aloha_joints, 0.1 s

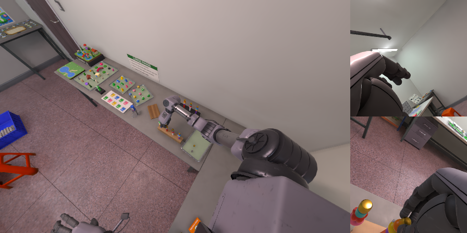R joints 18 22 72 57 -89 -85, 471 -348 162, -1 -1 -100, 20 98 -1, 8, tips 15 36 124, 22 59 125, 5 58 125, -12 41 58, -27 38 53. L joints -26 8 136 136 32 -134, 443 257 384, 75 26 -61, -59 -17 -79, 96, tips 15 12 123, 26 -105 124, 5 -106 125, -16 -106 122, -40 -102 103. Torso joints 666. Base. Camera 197 -56 983, 28 -42 -87, -83 -55 0
[-0.448, 0.148, 2.376, 2.376, 0.551, -2.337, 1.00, 0.015, 0.012, 0.123, 0.026, -0.105, 0.124, 0.005, -0.106, 0.125, -0.016, -0.106, 0.122, -0.040, -0.102, 0.103, 0.310, 0.392, 1.265, 1.003, -1.550, -1.485, 0.08, 0.015, 0.036, 0.124, 0.022, 0.059, 0.125, 0.005, 0.058, 0.125, -0.012, 0.041, 0.058, -0.027, 0.038, 0.053, 0.666, 0.000, 0.000, 0.000]

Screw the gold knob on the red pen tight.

[-0.448, 0.146, 2.376, 2.372, 0.550, -2.336, 1.00, 0.015, 0.012, 0.123, 0.026, -0.105, 0.124, 0.005, -0.106, 0.125, -0.016, -0.106, 0.122, -0.040, -0.102, 0.103, 0.115, 0.412, 1.505, 0.931, -1.238, -0.977, 0.00, 0.016, 0.049, 0.119, 0.021, 0.053, 0.123, 0.005, 0.052, 0.122, -0.011, 0.042, 0.057, -0.027, 0.039, 0.051, 0.666, 0.000, 0.000, 0.000]
